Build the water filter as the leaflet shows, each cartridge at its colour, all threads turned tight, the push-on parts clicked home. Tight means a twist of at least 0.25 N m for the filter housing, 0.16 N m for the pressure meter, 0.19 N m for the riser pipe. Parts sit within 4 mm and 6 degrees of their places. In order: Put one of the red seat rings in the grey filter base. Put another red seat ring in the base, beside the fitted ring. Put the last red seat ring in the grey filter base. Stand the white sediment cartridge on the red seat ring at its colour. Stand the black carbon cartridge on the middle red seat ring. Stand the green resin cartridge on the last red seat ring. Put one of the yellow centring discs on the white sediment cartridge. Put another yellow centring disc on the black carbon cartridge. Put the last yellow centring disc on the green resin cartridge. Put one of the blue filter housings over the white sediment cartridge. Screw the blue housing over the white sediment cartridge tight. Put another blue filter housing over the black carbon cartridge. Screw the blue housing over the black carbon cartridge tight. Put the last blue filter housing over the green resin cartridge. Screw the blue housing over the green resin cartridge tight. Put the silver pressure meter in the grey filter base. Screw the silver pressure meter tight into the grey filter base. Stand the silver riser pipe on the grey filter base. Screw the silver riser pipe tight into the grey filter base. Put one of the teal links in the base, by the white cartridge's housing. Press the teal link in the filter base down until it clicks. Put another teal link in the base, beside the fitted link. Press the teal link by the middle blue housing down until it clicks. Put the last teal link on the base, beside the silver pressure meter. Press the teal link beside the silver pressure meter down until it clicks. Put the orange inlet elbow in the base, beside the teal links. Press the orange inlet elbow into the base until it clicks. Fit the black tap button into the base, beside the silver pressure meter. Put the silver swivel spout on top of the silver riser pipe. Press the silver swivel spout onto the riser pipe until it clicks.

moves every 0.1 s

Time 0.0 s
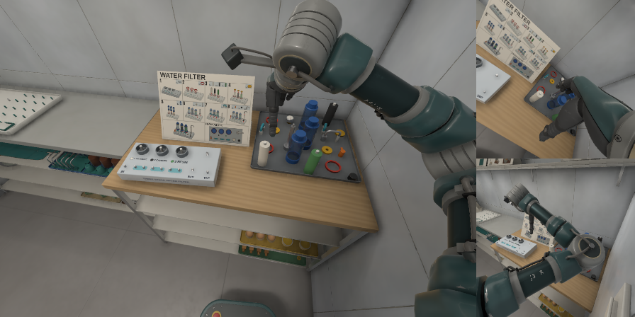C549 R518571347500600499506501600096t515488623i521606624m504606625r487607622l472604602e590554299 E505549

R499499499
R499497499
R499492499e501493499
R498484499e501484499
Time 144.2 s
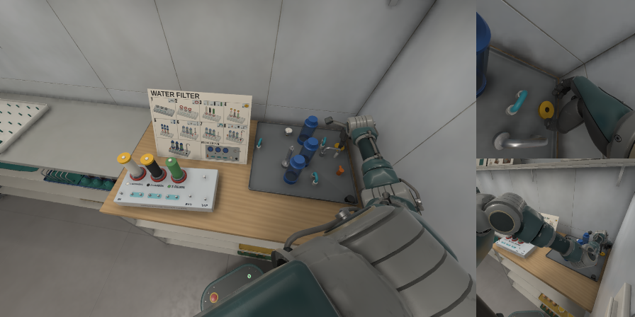C556 R617669391508600496547500588053t515512624i524581625m506581625r490540566l479539560e587607290 E473556

R499489499e499488503
hold
hold
R499500498
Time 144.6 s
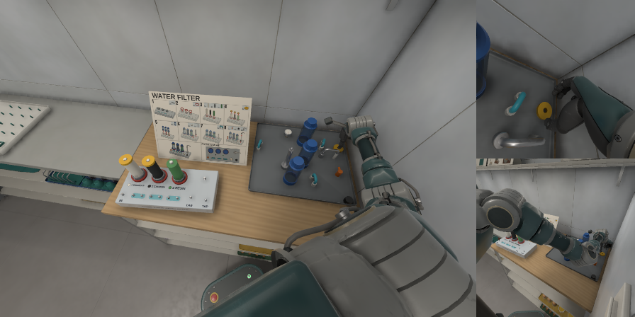C555 R617670391508600496547500588053t515512624i524581625m506581625r490540566l479539560e587606290 E473556

hold
hold
B501500503
B504502513
B506504522
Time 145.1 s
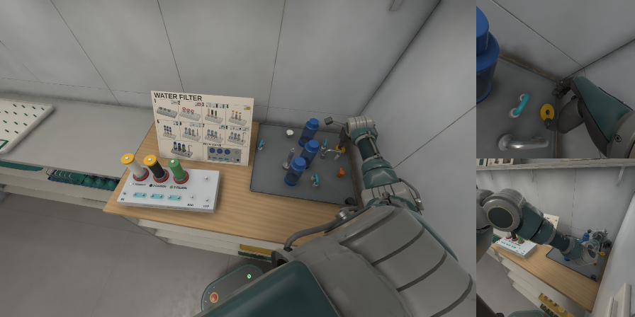C555 R616670391508600496547500588053t515512624i524581625m506581625r490540566l479539560e588606290 E473556

B506504523
hold
hold
hold
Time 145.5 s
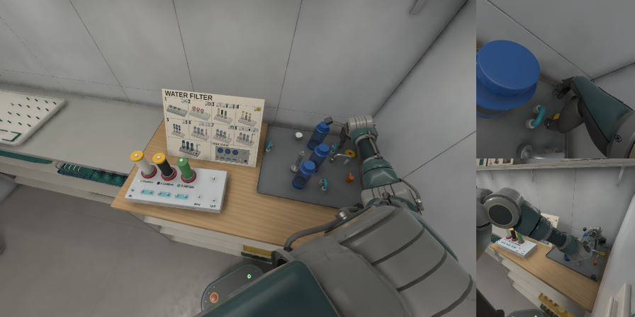C556 R617670391508600496547500588053t515512624i524581625m506581625r490540566l479539560e588606290 E473556

hold
hold
hold
hold
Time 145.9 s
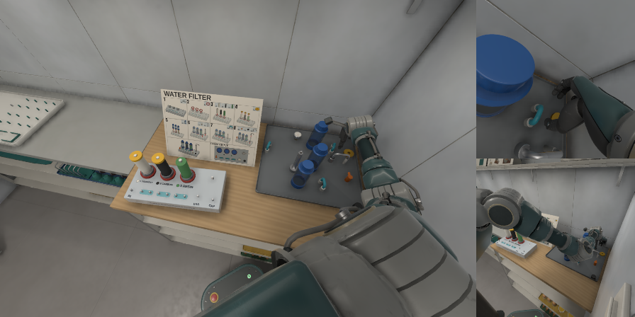C556 R617669391508600496547500588053t515512624i524581625m506581625r490540566l479539560e587606290 E473556

hold
hold
R503496496500498499500
R508494492500495499500
R518498485499491498500
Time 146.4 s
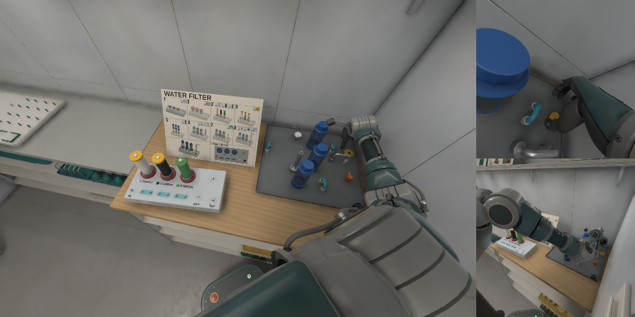C556 R619669389509599496543500590053t515512624i524581625m506581625r490540566l479539560e589606289 E473556

R525506479499490498500
R523510480499493498500
R516511485
R507506492
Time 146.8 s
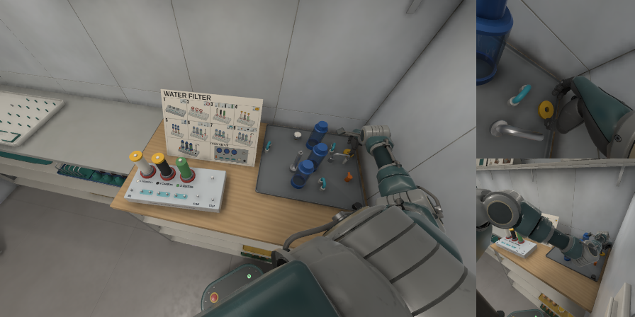C555 R627673383512599496535500594053t515512624i524581625m506581625r490540566l479539560e593604285 E473556

hold
hold
hold
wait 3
R499503498501500501500
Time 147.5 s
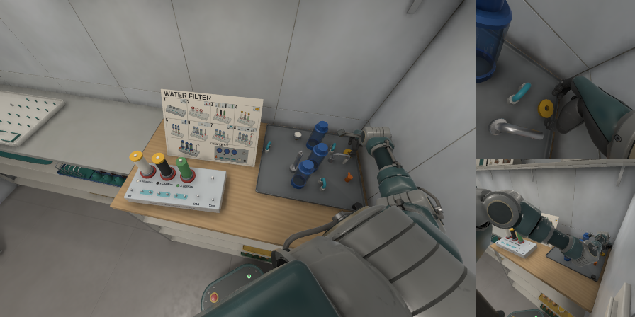C555 R628673383512599496535500594053t515512624i524581625m506581625r490540566l479539560e593604284 E473556

R499507497
R499511497500500501500
R499512498
R499512499
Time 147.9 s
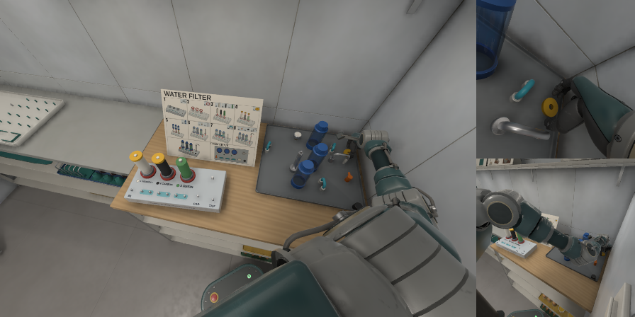C555 R628677383510599496535500594053t515512624i524581625m506581625r490540566l479539560e592605285 E473556

R499510498
R499505498
hold
hold
R499501498500500500500t500503500i500497500m500498500
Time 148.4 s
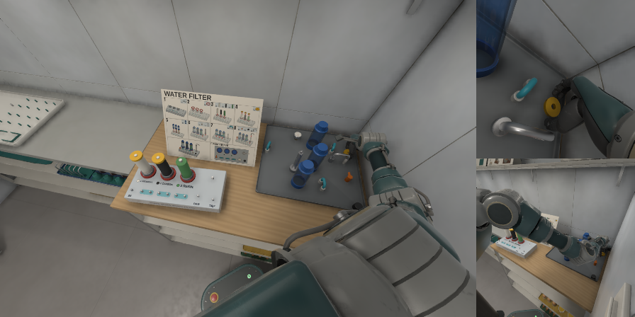C555 R628680383511599497535499594053t515512624i524581625m506581625r490540566l479539560e591606287 E473556

R499501498501500500500t500509500i500492500m500492500
Rt500512500i500488500m500488500
Rt501503500i500499500m501500500
Rt501507499i500499499m500499499r500500498l500501498
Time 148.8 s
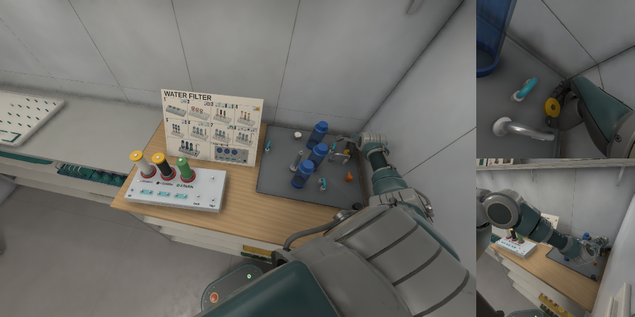C555 R628679383511599498535499594040t514518624i524573625m506573625r490540566l479539560e591606286 E473556

Rt502511498i499498499m500497498r500500497l501500497
Rt502512498l501500497
R499500498i499495500r500500497l501501497
R499494498500500500500t501510499m500495500r500500497l501500497
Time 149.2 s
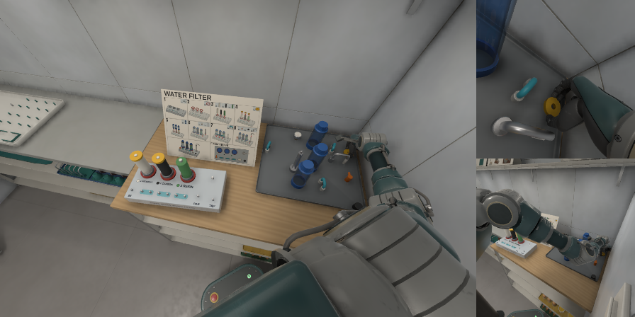C555 R628680383510599497535499594039t515520624i523574625m506574624r490540563l479539556e591606286 E473556

R499487498499500500500r500500497l500500498
R499480499t500510499i500494499m500494499r500500497l500500498
R498477498t500508499i500495499m500495499r500500497l500500498
R497477498t500507499i500496499m500496499l500501498
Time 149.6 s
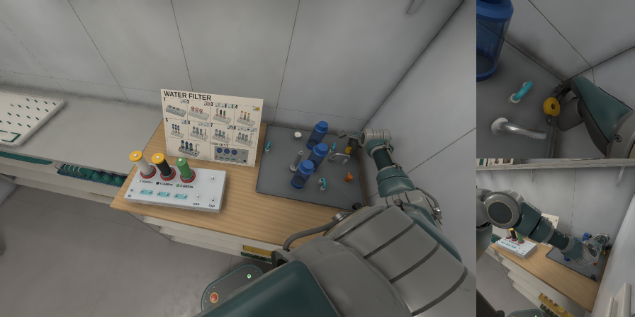C555 R628674383510599496535500594038t515520624i524574625m506574625r491540559l479540553e593604284 E473556

R495477498r499501498
R491474499
R485470498l500501499
R475464497r500501499
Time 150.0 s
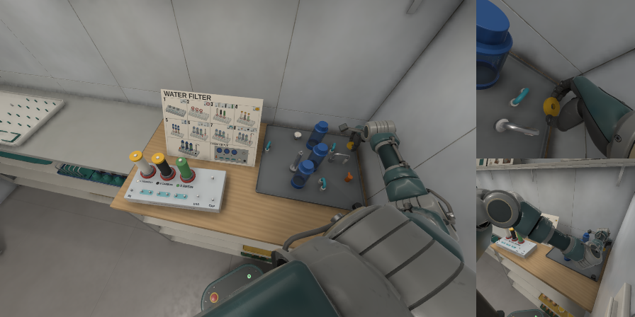C555 R624664382511599497535500594039t515520624i524574625m506574625r490541558l479541552e596602280 E473556

R465461496
R456462496t500508499r500502499
R450466496t500510498i499495499m500495498
R447471496t500511498l500501500
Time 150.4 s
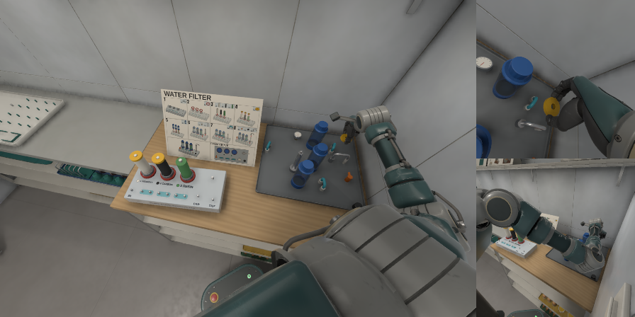C555 R609649381511599497535499594039t514520624i524573625m506574625r490542556l478541551e598602276 E473556

R447475496r500501499
R451480496m500495499e497501507
R456483496
R457485496500497501500
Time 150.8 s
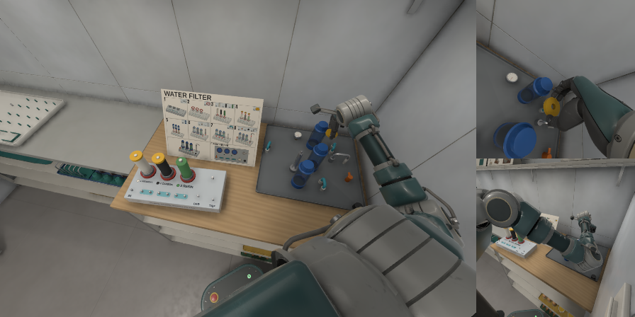C555 R590640380511599496535499594038t514520624i524573625m506574625r490543556l478542551e597603278 E473556

R454485496500493501500
R448486495500488501500
R444485495500485500500t501509499
R442486495500482500500t501507499i500497500m500496499
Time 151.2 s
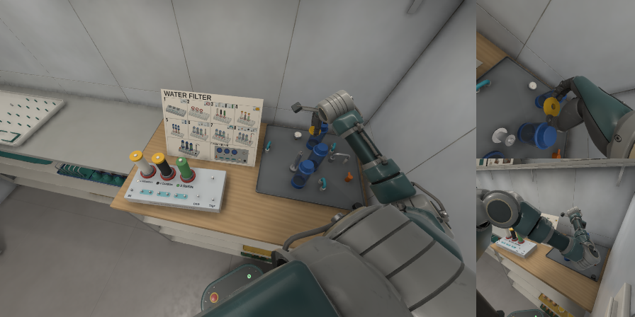C555 R572635378511599498524499597038t514520624i524573625m506574625r490543556l478542551e595604282 E473556

R441486495500480500500t501508499i500496500
R441487494499478500500t501510498e496494516
R441487493499477500500t501511498i499495499m500495499e496494517
R442488492500476501500
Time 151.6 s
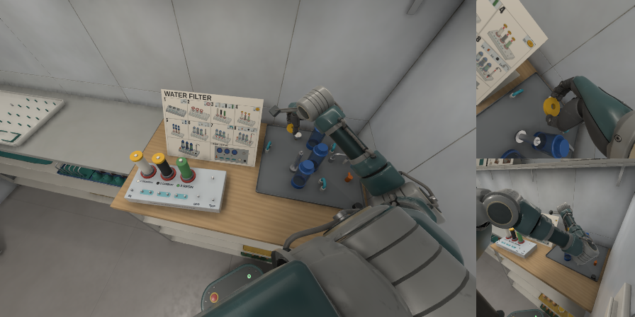C555 R546630376512599501492500600038t514521624i524574625m506574625r490543556l478542551e593603288 E473556

R441489489500475501500t500512498i499493499m500493499
R442488486500474501500
R442488484500474501500
R443489481500474501500
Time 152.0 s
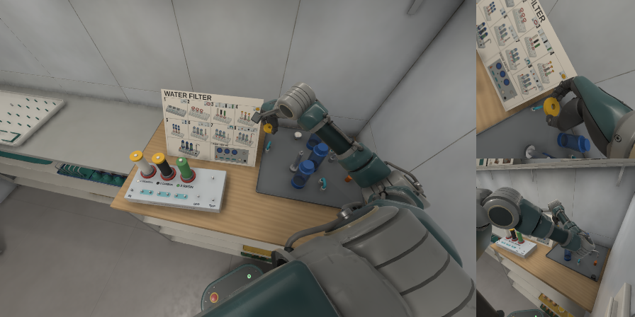C555 R523625371510599505458500591037t513521624i524573626m506572625r490543556l478542551e588602295 E473556

R444489480499473501500
R444490479499473500500
R444490479500474500500
R443491479500475501500t503511498m500496499
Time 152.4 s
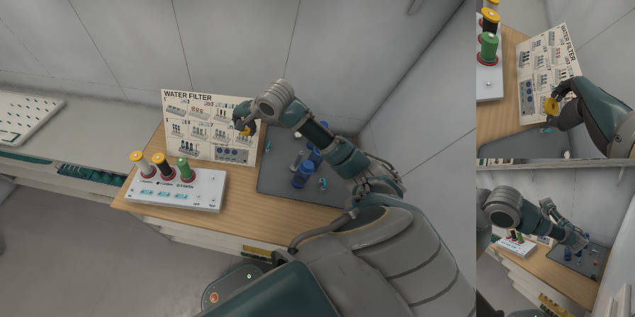C555 R504621364509599507431501573037t513521624i524573626m506572625r490543556l478542551e579603303 E473556

R444491479500475501500
R444492479499476501500
R444492479499477500500
R443494479500478500500t501510499i499494499m500497499
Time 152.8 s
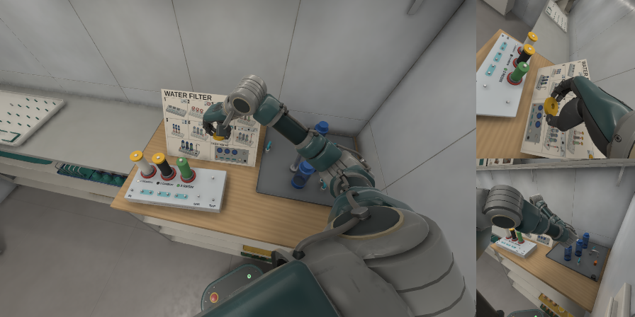C556 R478618355505599509409501542037t514521624i524574626m506572625r490543556l478542551e565605312 E473556

R443495479500480501500t501508499
R443499478500482501500m500498499
R445502479500484501500t501509498
R451509481500488500500t501508499i499495499
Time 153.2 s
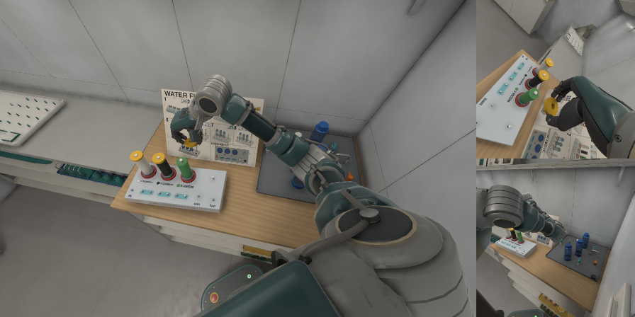C556 R459617348502599511402500519037t514521624i524574626m506572625r490543556l478542551e548606317 E473556

R461515485500493500500t501509498i499494499m500497499
R476526490t501510498i499493499
R490533495t501512498m500496499
R499533498t501510499m500497499e504514486
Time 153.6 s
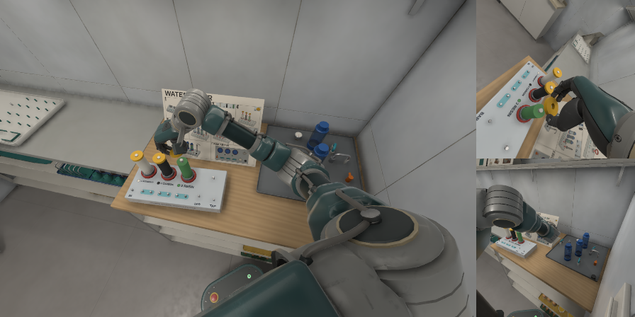C555 R445626343502599510401501511037t514521624i524574626m506572625r490543556l478542551e541610315 E473556

R500526498t500507499i499494499m500498499
R499515498
hold
hold
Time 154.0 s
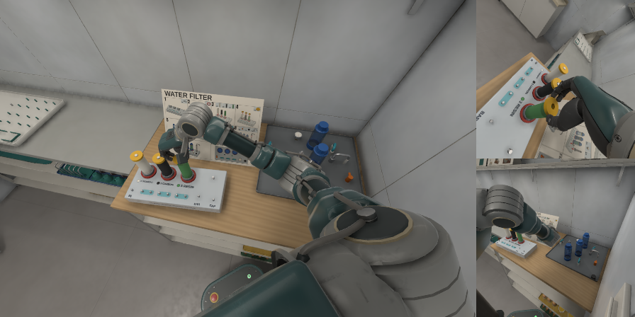C555 R445634343501599510401500511037t514521624i524574626m506572625r490543556l478542551e541613312 E473556

R500499499
hold
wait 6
R500499498504500501500
R501500497508500502500
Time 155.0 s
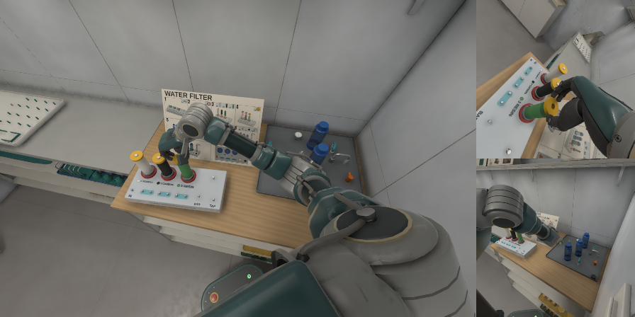C556 R445633343501599512401499511037t514521624i524574626m506572625r490543556l478542551e542613312 E473556

R502500496513500502500
R502500495515500503500
R502499496514499503500
R501499497511499502500
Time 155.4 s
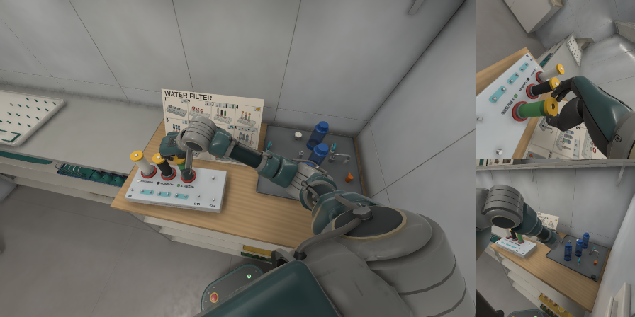C555 R446633342496595531401493510037t514521624i524574626m506572625r490543556l478542551e547615309 E473556

R500498498
hold
hold
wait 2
Rt502508499
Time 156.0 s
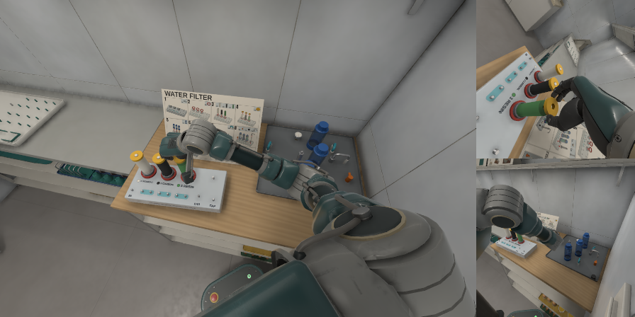C555 R446633342496594534401492509037t514521624i524574626m506572625r490543556l478542551e548616308 E473556

hold
hold
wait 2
R500501499
hold
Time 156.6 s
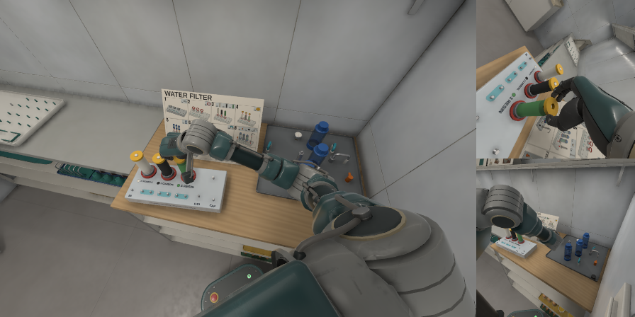C555 R446633342496594534401492509037t514521624i524574626m506572625r490543556l478542551e548616308 E473556

hold
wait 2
R500501499
R500503499
R500505499
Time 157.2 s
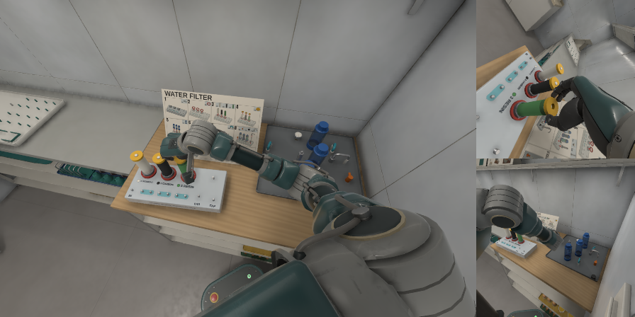C555 R446634343496594534401492509037t514521624i524574626m506572625r490543556l478542551e548616308 E473556

R499505498
R499505498
R499505498
R500505499t500508498m501499500
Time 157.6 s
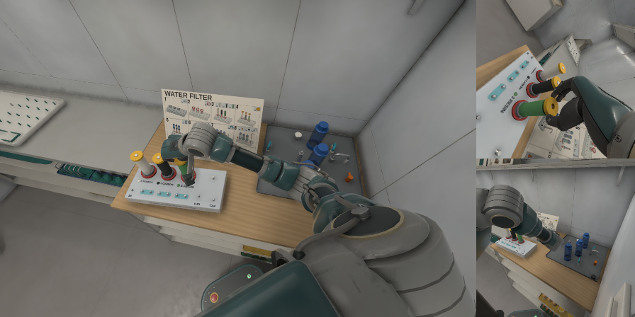C555 R446636342496594534401492509037t515521624i524574626m506572625r490543556l478542551e548616307 E473556

R500504499
R500504499
R500505498
R500505498
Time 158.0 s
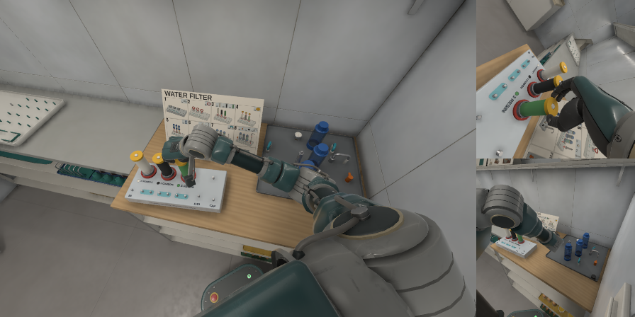C555 R446638343495594534401492509037t514521624i524574626m507572625r490543556l478542551e549617306 E473556

R500505498
R500499499t502510499i499493499m500497500
hold
hold
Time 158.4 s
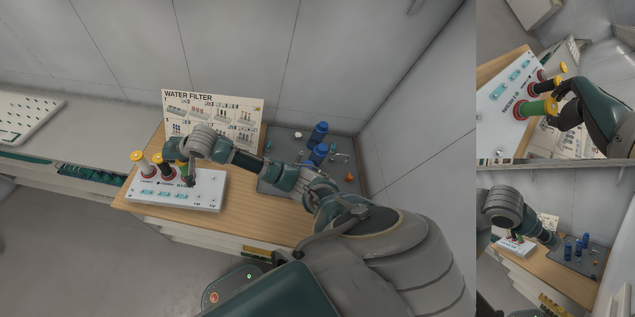C555 R446638343495594534401492509037t514521624i524574626m507572625r490543556l478542551e549617306 E473556

Ri499492498
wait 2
Rt501506499i499496499m500498499
Rt500501500i500499500m500499500
Rt500499500i500501500m500501500
